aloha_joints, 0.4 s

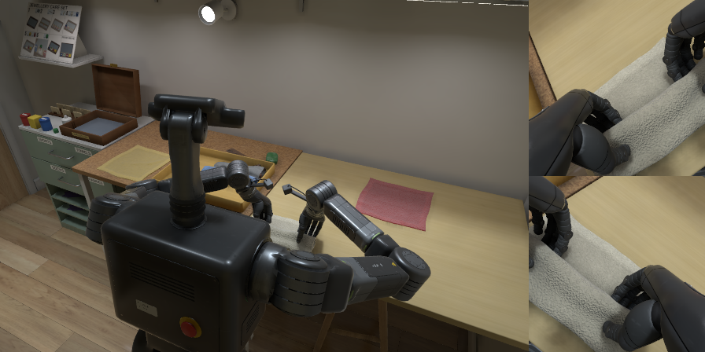R joints 66 36 -65 105 59 -80 57, 483 -85 783, -33 18 -93, 94 16 -30, 26, tips 15 28 124, 21 69 126, 4 69 126, -13 68 123, -29 70 111. L joints 66 31 -65 102 57 -81 58, 486 53 783, -34 -18 -92, -94 17 31, 27, tips 15 -29 124, 21 -69 125, 4 -72 125, -12 -73 122, -28 -72 111. Torso joints 206. Base. Camera -392 -356 1602, 77 35 -54, 41 -91 -1
[1.157, 0.540, -1.133, 1.783, 0.988, -1.420, 1.015, 0.28, 0.015, -0.029, 0.124, 0.021, -0.069, 0.125, 0.004, -0.072, 0.125, -0.012, -0.073, 0.122, -0.028, -0.072, 0.111, 1.154, 0.633, -1.131, 1.825, 1.022, -1.390, 0.991, 0.27, 0.015, 0.028, 0.124, 0.021, 0.069, 0.126, 0.004, 0.069, 0.126, -0.013, 0.068, 0.123, -0.029, 0.070, 0.111, 0.206, 0.000, 0.000, 0.000]

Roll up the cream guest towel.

[1.140, 0.558, -1.136, 1.826, 0.918, -1.383, 1.041, 0.52, 0.015, -0.014, 0.124, 0.021, -0.080, 0.125, 0.004, -0.079, 0.125, -0.012, -0.079, 0.121, -0.028, -0.082, 0.110, 1.134, 0.652, -1.131, 1.865, 0.957, -1.347, 1.011, 0.52, 0.015, 0.013, 0.124, 0.021, 0.080, 0.125, 0.004, 0.080, 0.125, -0.013, 0.080, 0.122, -0.027, 0.082, 0.109, 0.206, 0.000, 0.000, 0.000]
